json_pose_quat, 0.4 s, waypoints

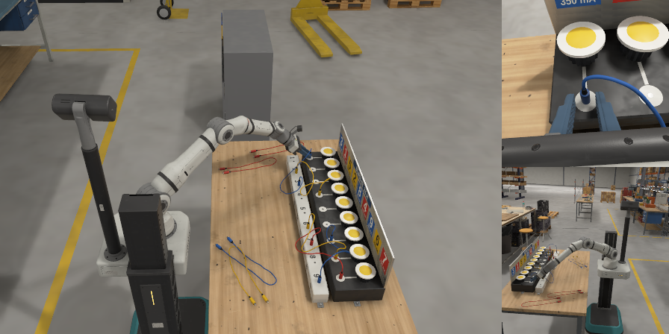R 521 -702 102, 1 -76 -65, -100 -1 0, 26. Base. Camera -1344 -327 1480, 79 -4 -62, -4 -100 1
{"arm": {"position": [0.521, -0.702, 0.102], "rotation": [0.292, 0.647, -0.639, 0.296], "gripper": 0.026}, "base": [0.000, 0.000, 0.000]}

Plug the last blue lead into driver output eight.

{"arm": {"position": [0.507, -0.661, 0.146], "rotation": [0.295, 0.648, -0.637, 0.296], "gripper": 0.032}}
